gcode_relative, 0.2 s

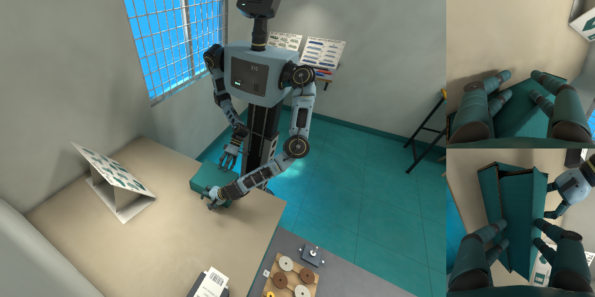R 317 30 909, 71 9 -70, 69 8 72, 43, tips 18 -29 132, 19 30 132, -19 30 131, -19 -28 131. L 487 54 848, 9 -64 -76, 7 -76 65, 30, tips 19 23 131, 19 -23 131, -19 -23 131, -19 23 131. Base. Camera 900 484 1711, -58 -47 -67, -63 78 0

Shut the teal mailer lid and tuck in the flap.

T1 G91 G1 X-6.6 Y-0.7 Z-8.9 A-1.1 B6.5 C-0.1 S40.0
T2 G91 G1 X0.0 Y0.0 Z0.0 A0.0 B0.0 C0.0 S29.9
